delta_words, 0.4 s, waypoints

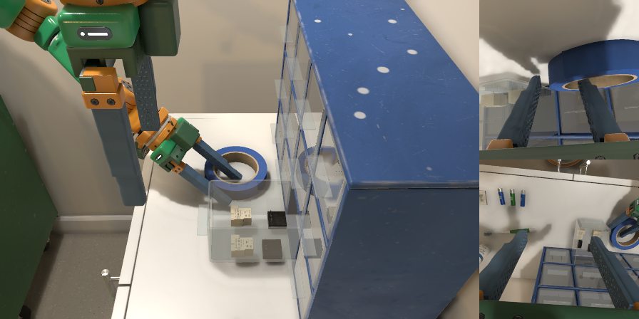R -80 232 247, 0 100 0, -2 0 100, 80. L -10 506 452, 75 62 -24, 31 -1 95, 46. Camera 526, 1 70 72, 100 -2 0

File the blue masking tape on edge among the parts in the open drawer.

R right 0 tipaway 0 L down 3 tipaway 0
